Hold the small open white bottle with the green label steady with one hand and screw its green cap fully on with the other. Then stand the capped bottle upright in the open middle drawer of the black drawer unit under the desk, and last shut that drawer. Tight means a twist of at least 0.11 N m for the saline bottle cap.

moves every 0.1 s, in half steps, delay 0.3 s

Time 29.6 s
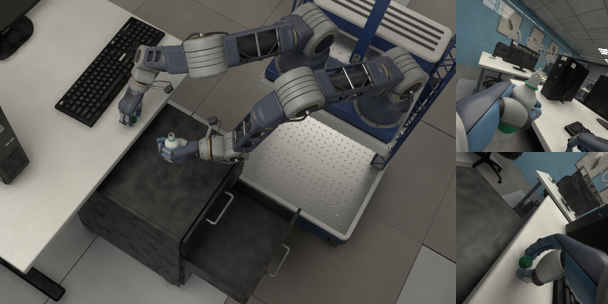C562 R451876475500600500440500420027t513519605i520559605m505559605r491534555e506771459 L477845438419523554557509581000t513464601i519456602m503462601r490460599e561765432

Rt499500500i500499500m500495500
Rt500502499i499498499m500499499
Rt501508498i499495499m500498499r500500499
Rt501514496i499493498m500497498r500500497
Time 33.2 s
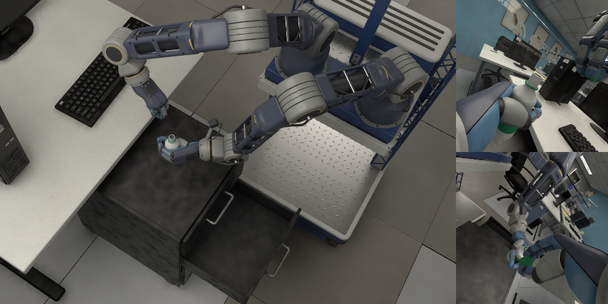C562 R475817446500600500577500436014t513525604i521551606m506552605r491537547e528740455 L477844438419515556557501582000t513464601i520458601m503462601r491461599e562767429

R527512472500462500500e501504496 Li499512495r500501500
R516516484500464500500e492508497
R507518493500468500500t503514496m499494497e487510501
R503518499500480500500e487510501
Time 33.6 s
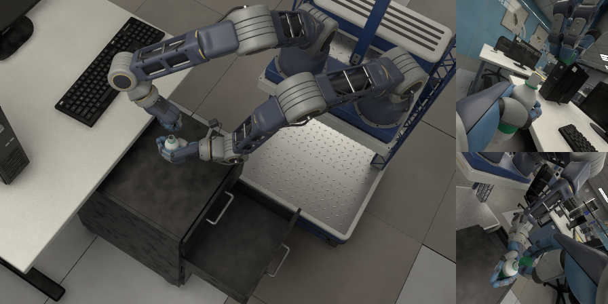C562 R484818436501600500594499465014t513525604i521551606m506552605r491537547e531739454 L477844438419515557557501582000t513464601i518455602m503462601r490461599e562767429

R502516501
R502508501
hold
hold
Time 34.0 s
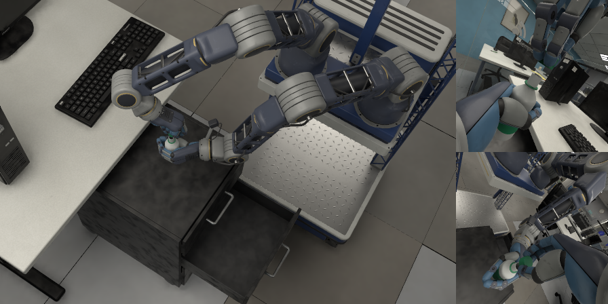C562 R485822433501600500599499487014t513525604i521551606m505551605r491537547e529740454 L477844438419515556557501582000t513464601i516456602m503462601r490461599e562767429

R502498501
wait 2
R500502500498500499500
R497506501498500496500e484508509
R497506501t501515495i498491497e484506513
